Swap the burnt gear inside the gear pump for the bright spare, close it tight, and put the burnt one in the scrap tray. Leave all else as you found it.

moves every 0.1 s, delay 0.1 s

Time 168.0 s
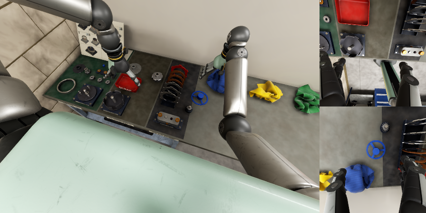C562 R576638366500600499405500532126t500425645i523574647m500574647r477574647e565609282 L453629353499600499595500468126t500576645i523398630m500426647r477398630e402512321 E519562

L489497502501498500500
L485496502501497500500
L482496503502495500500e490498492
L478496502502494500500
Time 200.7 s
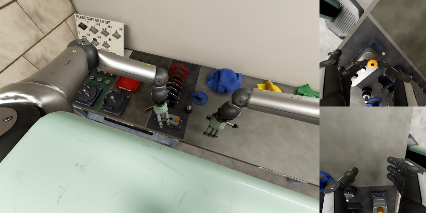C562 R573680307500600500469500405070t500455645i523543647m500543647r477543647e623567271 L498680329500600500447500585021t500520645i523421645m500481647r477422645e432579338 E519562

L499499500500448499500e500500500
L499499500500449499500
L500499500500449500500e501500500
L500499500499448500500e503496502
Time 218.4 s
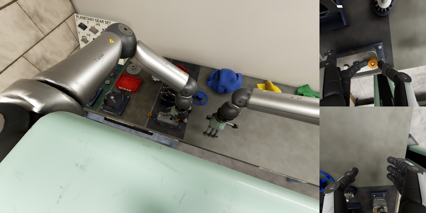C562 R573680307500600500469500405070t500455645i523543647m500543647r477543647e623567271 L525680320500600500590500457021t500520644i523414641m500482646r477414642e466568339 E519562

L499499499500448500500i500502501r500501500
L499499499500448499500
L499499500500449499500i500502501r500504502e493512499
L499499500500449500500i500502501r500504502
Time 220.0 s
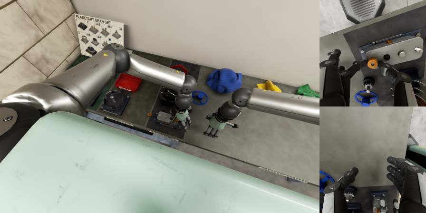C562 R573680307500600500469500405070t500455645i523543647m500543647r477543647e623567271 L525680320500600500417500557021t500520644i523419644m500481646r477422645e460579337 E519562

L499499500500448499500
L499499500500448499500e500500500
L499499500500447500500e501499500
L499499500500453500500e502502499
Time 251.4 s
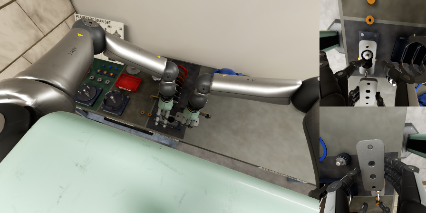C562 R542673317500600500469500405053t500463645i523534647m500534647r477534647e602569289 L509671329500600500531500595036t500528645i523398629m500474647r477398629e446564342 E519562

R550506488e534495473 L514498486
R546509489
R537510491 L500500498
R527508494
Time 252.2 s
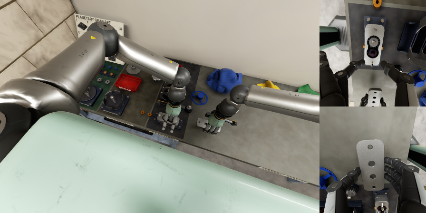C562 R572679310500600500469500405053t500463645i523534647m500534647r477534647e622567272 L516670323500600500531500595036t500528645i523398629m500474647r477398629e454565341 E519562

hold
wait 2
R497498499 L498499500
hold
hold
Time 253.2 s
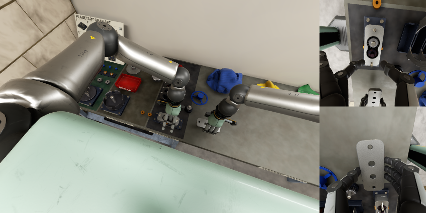C562 R571679310500600500469500405053t500463645i523534647m500534647r477534647e622567273 L516671323500600500531500595036t500527645i523398629m500474647r477398629e453566341 E519562

L497522500t500497500i500500499m500502500r500499500
L499518500500500499500t500497499i500499500m500504499r500501500
L499513499t500491498i500503502m500511497r500502502
L499508499t500501501i500499499m500500501r500499499e503502499
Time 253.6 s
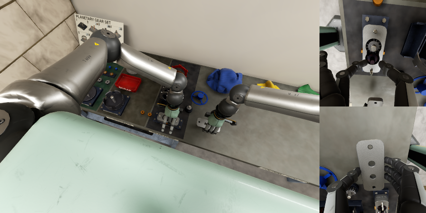C562 R571679310500600500469500405053t500463645i523534647m500534647r477534647e621567273 L516679323500600500531500595026t500523644i523399630m500480646r477398630e454571340 E519562

L499506498t500496499i500501502m500505499r500498499
Lt500504502i500498499m500492503r500496497
Lt500503501i500498499m500494502
hold
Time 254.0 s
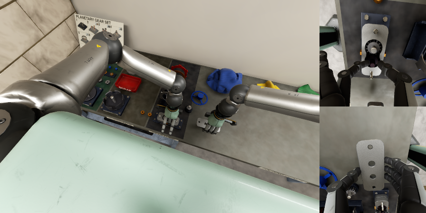C562 R571679310500600500469500405053t500463645i523534647m500534647r477534647e621567273 L515682323501600500531500595021t500521644i523398630m500482646r477398630e454572340 E519562

Lm500498500
Lt500499500m500503500r500499499
Lt500495500m500506500
hold
Lt500495500m500506500
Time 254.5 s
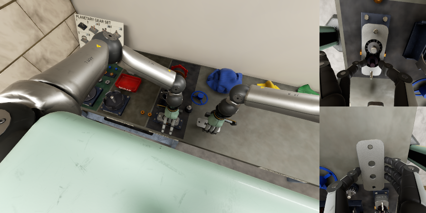C562 R571679310500600500469500405053t500463645i523534647m500534647r477534647e621567273 L516682323501600500531500595023t500522645i523397629m500481647r477399631e454572340 E519562

Lt500495500m500506500
Lt500495500m500506500
Lt500495500m500501499
Lt500498500
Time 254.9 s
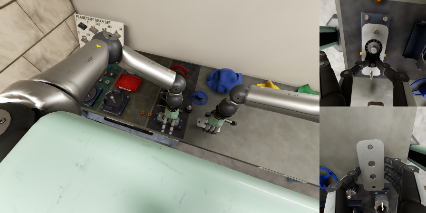C562 R571679310500600500469500405053t500463645i523534647m500534647r477534647e621567273 L516682323501600500531500595012t500516645i523397629m500486647r477399631e454572340 E519562

Lt500496498i500501501m500511496r500499499
Lt500491496i500504504m500520492r500502502
L499498499t500487493i500508506m500525488r500506505
L499493499t500486494i500507506m500523489r500508506
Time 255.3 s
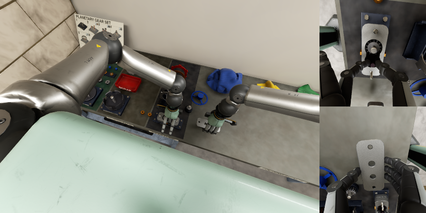C562 R571679310500600500469500405053t500463645i523534647m500534647r477534647e621567273 L515682323501600500531500595009t500515645i523398630m500488647r477400631e454572340 E519562

L499486500i500506505r500508506
L499478500i500507505r500507505
L499472500r500507504
L497470500500501500500
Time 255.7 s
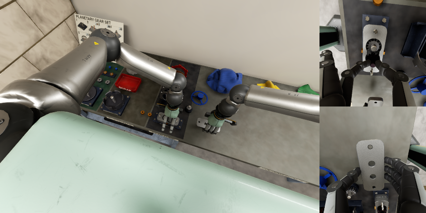C562 R571679310500600500469500405053t500463645i523534647m500534647r477534647e621567273 L515676323501600500531500595008t500514644i523408638m500489646r477409639e453567341 E519562

L493472503i500505503r500505503
L483482511500504500500i500506504r500506503
L472491520500507500500
L462496526500510500500
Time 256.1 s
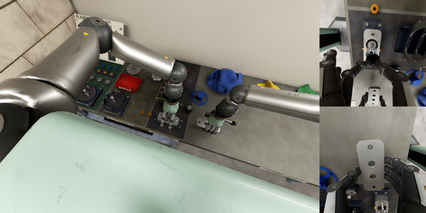C562 R571679310500600500469500405053t500463645i523534647m500534647r477534647e621567273 L512667326501600500534500594008t500514644i523413641m500489646r477415642e448562342 E519562

L456497531500512500500t500486494i500501500r500504502e459486499
L455498531500514500500
L456498531501516500500
L456498532501517500500i500502501r500502501
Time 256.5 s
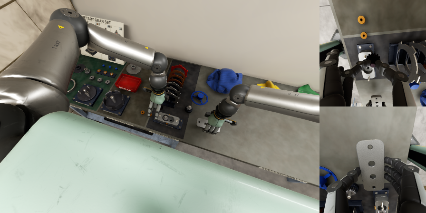C562 R572679310500600500469500405053t500463645i523534647m500534647r477534647e622567272 L495666338501600499550500587008t500514644i523417643m500489646r477420644e431557341 E519562

R500499499 L457499532501517501500i500504502
L459499535501518501500
L462499539500519500500
L467499542500519500500e491491497
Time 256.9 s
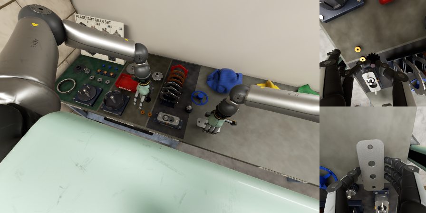C562 R572679310500600500469500405053t500463645i523534647m500534647r477534647e622567273 L477666353500600500570500571008t500514644i523419644m500489646r477422645e416553338 E519562

L472499545501518500500
L474501547501518500500
L475505548501517500500
L477509546501516500500
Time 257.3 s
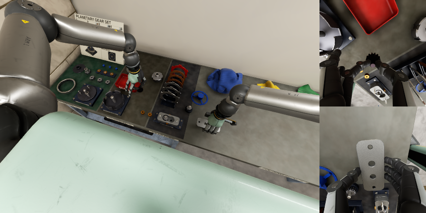C562 R572679310500600500469500405053t500463645i523534647m500534647r477534647e622567273 L462667375501600499588499547008t500514644i523420644m500489646r477422645e415551337 E519562

L477512545501516501500e522516507
L478514544501514501500e527522507
L480516539501511500500e529527506
L485512529501508500500e528523505
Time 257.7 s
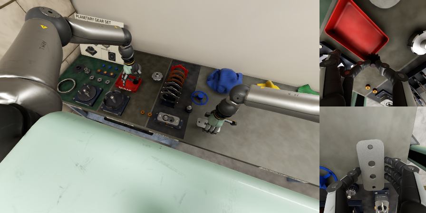C562 R572679310500600500469500405053t500463645i523534647m500534647r477534647e622567272 L452673395501600499596500527008t500514644i523420644m500489646r477422645e424559340 E519562

L489508519501505500500e524519504
L495502508
Li500502500m500521490
hold
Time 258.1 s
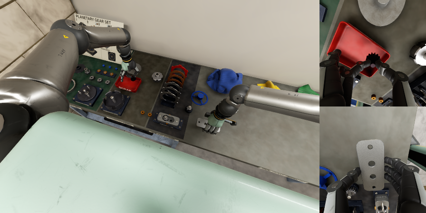C562 R572679310500600500469500405053t500463645i523534647m500534647r477534647e622567272 L448677402501600499598499521008t500514644i523420644m500489646r477422645e429563340 E519562

hold
L500498499
hold
L500499498
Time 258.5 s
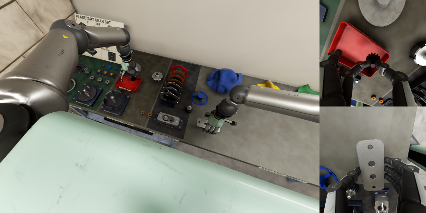C562 R572679310500600500469500405053t500463645i523534647m500534647r477534647e622567272 L448676403501600500598499521008t500514644i523422645m500489646r477422645e429563340 E519562

L499501498
L499503498
L499504498500501500500
L499504498
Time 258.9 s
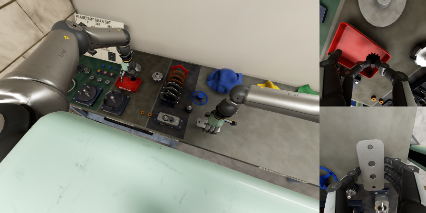C562 R572679310500600500469500405053t500463645i523534647m500534647r477534647e622567272 L448678402501600500598499521008t500514644i523422645m500489646r477422645e430565340 E519562

L499504498
L500504498
L500504498
L500504498
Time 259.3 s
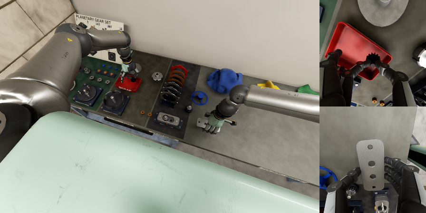C562 R572679310500600500469500405053t500463645i523534647m500534647r477534647e622567272 L448680403501600500598499520008t500514644i523422645m500489646r477422645e431567340 E519562

L499503498
L500503498
L500503498
L500504498
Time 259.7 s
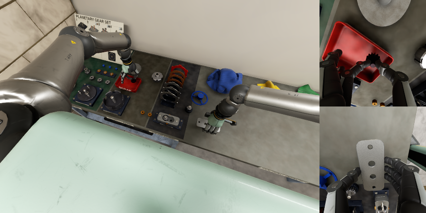C562 R572679310500600500469500405053t500463645i523534647m500534647r477534647e622567272 L448683403501600500598499520008t500514644i523422645m500489646r477422645e432568340 E519562

L500504498
L500504497
L500503498
L500503498
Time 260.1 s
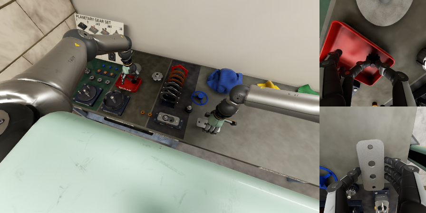C562 R572679310500600500469500405053t500463645i523534647m500534647r477534647e622567272 L448685403501600500598499520008t500514644i523422645m500489646r477422645e434571340 E519562

L500497497
hold
hold
Li500500501m500515493
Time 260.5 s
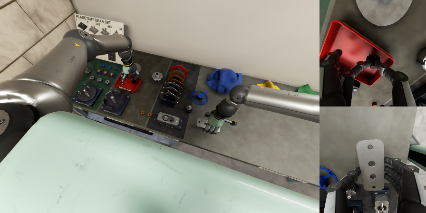C562 R572679310500600500469500405053t500463645i523534647m500534647r477534647e622567272 L448685403501600500598499520000t500509643i523422645m500497643r477422645e434570340 E519562

Lt500491496m500514493
Lt500495499i500499500m500508497r500498499
L499499498t500497499i500497498m500505498r500496498
Lt500504500i500488493m500496500r500488493
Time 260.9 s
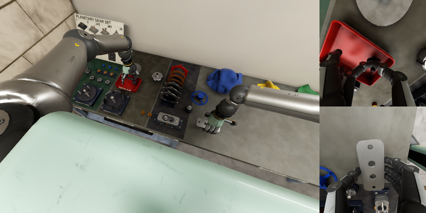C562 R572679310500600500469500405053t500463645i523534647m500534647r477534647e622567272 L448685403501600500598499520000t500510643i523421645m500497644r477421645e434570340 E519562

Lt500512501i500486492m500485502r500482489
Lt500514502i500482489m500481503r500483489
Lt500513502i500485489r500487491
Lr500492493
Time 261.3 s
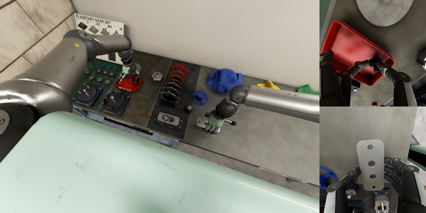C562 R572679310500600500469500405053t500463645i523534647m500534647r477534647e622567272 L448685403501600500598499520020t500520644i523405635m500483646r477403634e434570340 E519562

L500495497t500504500
L500489497t500501500m500499500
L500482498
L501475498
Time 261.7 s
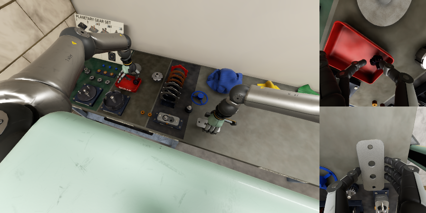C562 R572679310500600500469500405053t500463645i523534647m500534647r477534647e622567272 L448682402501600500598499520030t500525645i523398629m500477647r477398629e432569340 E519562

L506469495500497500500
L516465488500493500500
L525464483499490500500
L529462481499487500500
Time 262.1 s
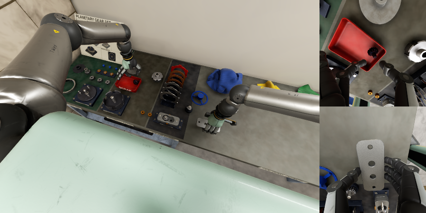C562 R572679310500600500469500405053t500463645i523534647m500534647r477534647e622567272 L454667399501600500596499529030t500525645i523397629m500477647r477397629e425557340 E519562

L531461480500484500500
L532461480500483500500
L535464478499482500500
L537469477499481500500
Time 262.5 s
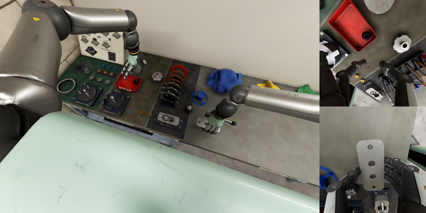C562 R572679310500600500469500405053t500463645i523534647m500534647r477534647e622567272 L466653392501600501587499549030t500525645i523397629m500477647r477397629e422551340 E519562

L540477476499480500500
L544485474499479500500e523490505
L546492472499479500500e529490505
L545496472500479500500e532492505
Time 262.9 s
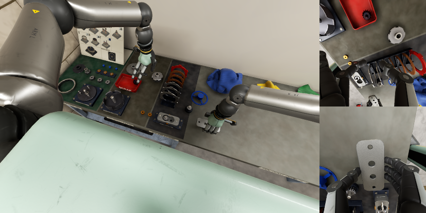C562 R572678310500600500469500405053t500463645i523534647m500534647r477534647e622567272 L487644380500600500566500575030t500525645i523397629m500477647r477397629e430545341 E519562

L545499472500478500500e532499504
L546499472499478500500e536498503
L544502472499478500500e538499501
L546499473500478499500
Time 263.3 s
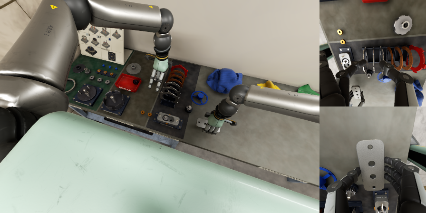C562 R572678310500600500469500405053t500463645i523534647m500534647r477534647e622567272 L507644369500600500538500593030t500525645i523397629m500477647r477397629e444543342 E519562

L543505472500479500500
L543512473500479500500e542508497
L541520475500479500500e542511496
L538526477500480500500e541521493
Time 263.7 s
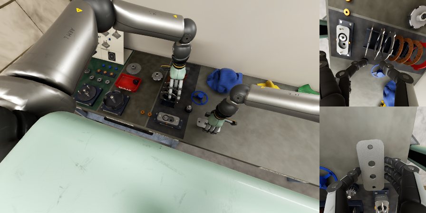C562 R571678310500600500469500405053t500463645i523534647m500534647r477534647e621567273 L525649358500600500508500600030t500525645i523397629m500477647r477397629e460547341 E519562

L534533478500482500500e538530491
L531535481500483499500e534530489
L529535481500484499500
L527534482500486499500
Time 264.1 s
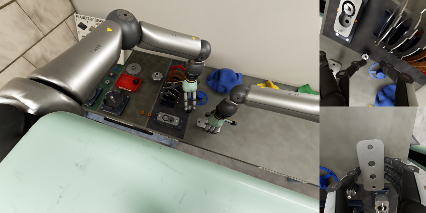C562 R571679310500600500469500405053t500463645i523534647m500534647r477534647e621567273 L538662351499600500484500599030t500525645i523397629m500477647r477397629e472556338 E519562

L523529484500490499500
L516521489500493500500
L509511494501496500500
hold
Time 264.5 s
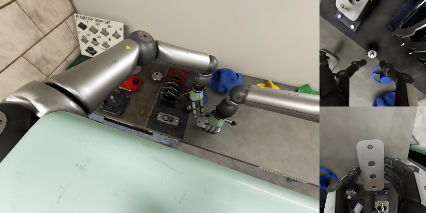C562 R571679310500600500469500405053t500463645i523534647m500534647r477534647e621567273 L548674345499600500470500595030t500525645i523397629m500477647r477397629e484567331 E519562

hold
hold
hold
L499499499
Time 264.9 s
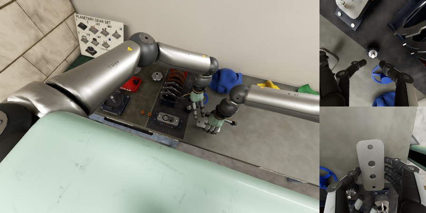C562 R571679310500600500469500405053t500463645i523534647m500534647r477534647e621567273 L548674345499600500470500595030t500525645i523397629m500477647r477397629e485567331 E519562

hold
hold
hold
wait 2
L498499499
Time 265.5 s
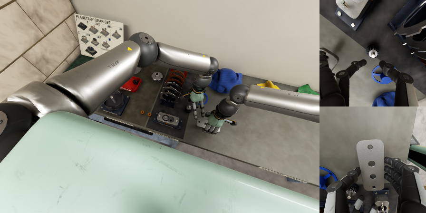C562 R571679310500600500469500405053t500463645i523534647m500534647r477534647e621567273 L548674345499600500470500595030t500525645i523397629m500477647r477397629e484567331 E519562

hold
hold
L497507499t500499500m500503499
L496515500499500499500t500495499i500503502m500508498r500502502
L496520500t500499500i500500501m500502500r500500501
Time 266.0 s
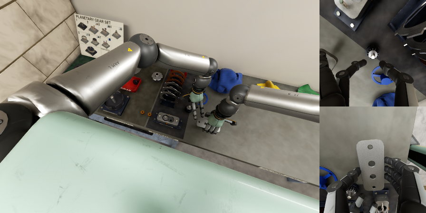C562 R571679310500600500469500405053t500463645i523534647m500534647r477534647e621567273 L548678345500600500470500595027t500524645i523398630m500480646r477398629e484570331 E519562

L497519500t500499500i500499499m500498500
L498514499
L498509498i500499499
L499504498
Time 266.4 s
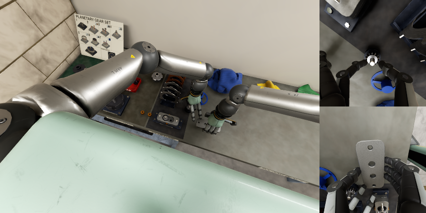C562 R571679310500600500469500405053t500463645i523534647m500534647r477534647e621567273 L547684345500600499470501595027t500523645i523398629m500479646r477396628e485574329 E519562

hold
Rt500516497i500490497m500489497r500494498
hold
hold
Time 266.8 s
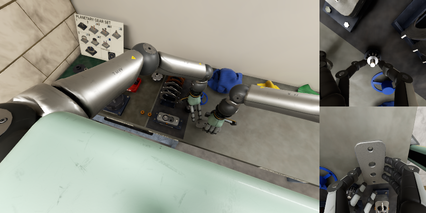C562 R571679310500600500469500405052t500464645i523534646m500534647r477529646e621567273 L547685345500600499470501595027t500523645i523398629m500478646r477397629e486574329 E519562

R500498496
R501498491r500497499
R503499485
R504499480
